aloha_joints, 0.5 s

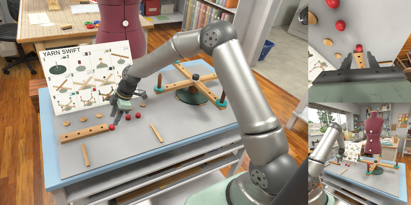R joints -4 43 25 94 5 36 -68, 567 286 69, 3 37 -93, -100 8 0, 46. Torso joints 506. Base. Camera -119 446 714, 70 -36 -62, -42 -91 5
[-0.069, 0.745, 0.431, 1.647, 0.089, 0.623, -1.189, 0.42, 0.506, 0.000, 0.000, 0.000]

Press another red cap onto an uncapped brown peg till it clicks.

[-0.082, 0.794, 0.445, 1.595, 0.063, 0.653, -1.236, 0.42, 0.506, 0.000, 0.000, 0.000]
